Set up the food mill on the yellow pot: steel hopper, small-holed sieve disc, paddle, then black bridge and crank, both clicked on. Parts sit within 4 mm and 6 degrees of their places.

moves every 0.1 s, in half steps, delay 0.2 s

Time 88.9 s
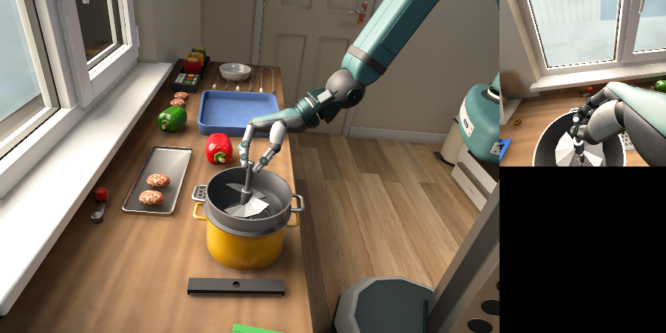C534 R508593391467571438412500547006t515534625i522556626m504554625e600485425

R501516503502500492500
R499518502
R499516502
R502516501
R502518501
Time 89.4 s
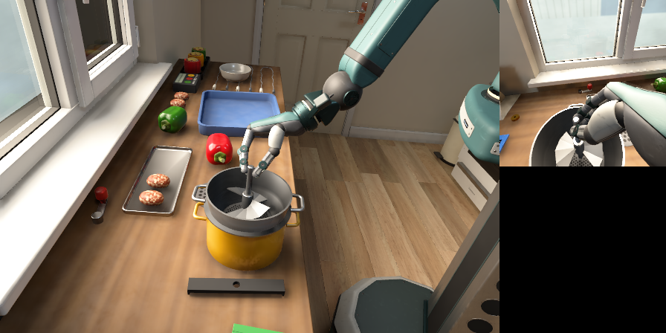C534 R508596391469573439412502547006t515534625i522556626m504554625e599486425

R500522500
R500524500
R500524500
R502520501
R502512501501500498500
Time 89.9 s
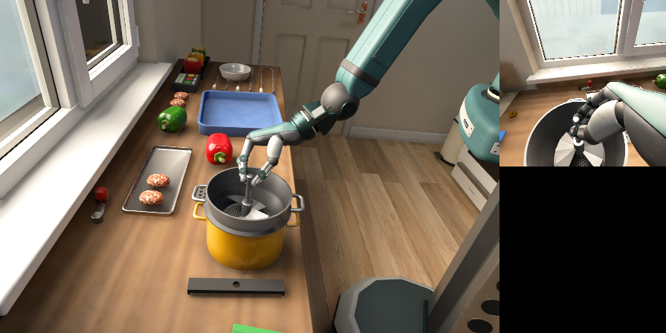C534 R508602391469573439412502547006t515534625i522556626m504554625e596490424

hold
R499500502500500500500
hold
R500502500
Rt501502500i499501500m500497497
